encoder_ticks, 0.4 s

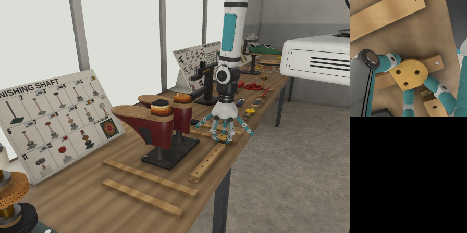R joints -6 59 119 2 2 -118, 442 38 19, 1 0 -100, -53 85 0, 49, tips 0 -32 148, 110 -36 132, 19 26 148, -19 26 148, -113 -37 129. Torso joints 836. Camera -109 771 464, 70 -61 -37, -66 -75 -1
1985,2715,3397,2070,2075,704,49,0,-32,148,110,-36,132,19,26,148,-19,26,148,-113,-37,129,836

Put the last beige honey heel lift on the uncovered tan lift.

1986,2681,3418,2062,2087,711,33,0,-22,143,105,-34,136,16,22,144,-15,19,144,-106,-34,135,836
